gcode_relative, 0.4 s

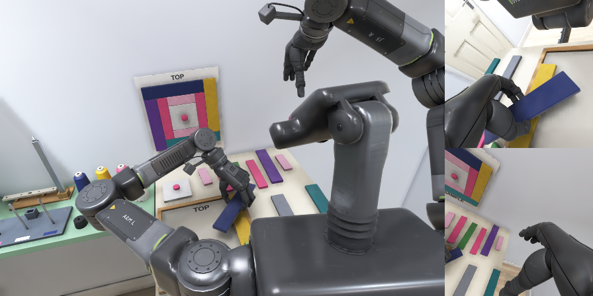R 437 -5 413, 0 0 -100, 100 0 0, 96, tips 15 -12 123, 21 106 124, 4 106 125, -13 107 122, -28 104 102. L 397 157 61, 0 -1 -100, 50 87 -1, 40, tips 15 -20 124, 24 -74 125, 7 -75 125, -10 -42 56, -22 -41 51. Base. Camera -177 178 640, 84 1 -55, -3 -100 -7

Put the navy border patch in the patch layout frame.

T2 G91 G1 X4.7 Y34.6 Z-0.2 A-0.1 B-0.1 C-15.4 S25.4
T2 M100 (ring) -0.9 -0.7 -0.5
